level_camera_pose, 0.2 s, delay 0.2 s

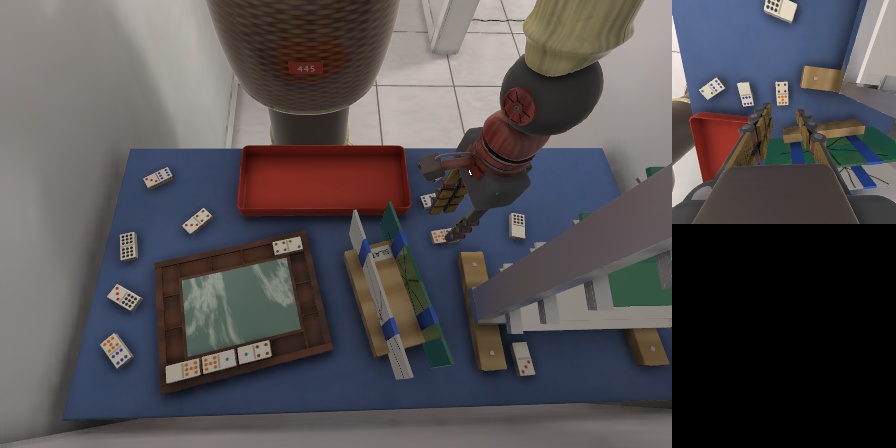R 205 522 248, -1 100 -1, 18 -1 -98, 39. Base. Camera 1374, 3 91 41, 100 -4 0
R551630312499600499518499402039 B500500500

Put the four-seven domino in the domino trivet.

R553640313500600499518499402039
